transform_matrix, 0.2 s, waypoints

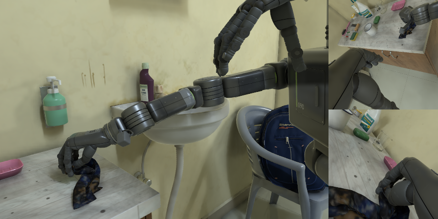R 735 130 897, 45 6 -89, 88 14 45, 0, tips 5 54 118, 20 44 122, 2 63 130, -13 47 121, -27 48 109. L 320 290 1162, 0 0 -100, -100 0 0, 96, tips 15 12 123, 21 -106 124, 4 -106 125, -13 -107 122, -28 -104 102. Camera 440 676 1185, 8 -97 -23, -100 -7 -4
right matrix: -0.151 0.881 0.449 0.735 0.988 0.137 0.064 0.130 -0.005 0.453 -0.891 0.897; gripper: 0.000; thumb: 0.005 0.054 0.118; index: 0.020 0.044 0.122; middle: 0.002 0.063 0.130; ring: -0.013 0.047 0.121; little: -0.027 0.048 0.109
left matrix: 0.000 -1.000 -0.001 0.320 -1.000 0.000 0.000 0.290 0.000 0.001 -1.000 1.162; gripper: 0.096; thumb: 0.015 0.012 0.123; index: 0.021 -0.106 0.124; middle: 0.004 -0.106 0.125; ring: -0.013 -0.107 0.122; little: -0.028 -0.104 0.102

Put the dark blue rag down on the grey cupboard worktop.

right matrix: -0.151 0.880 0.450 0.736 0.988 0.137 0.063 0.129 -0.006 0.454 -0.891 0.894; thumb: 0.016 0.058 0.118; middle: 0.004 0.048 0.123
left matrix: 0.000 -1.000 0.000 0.320 -1.000 0.000 0.001 0.290 -0.001 0.000 -1.000 1.162
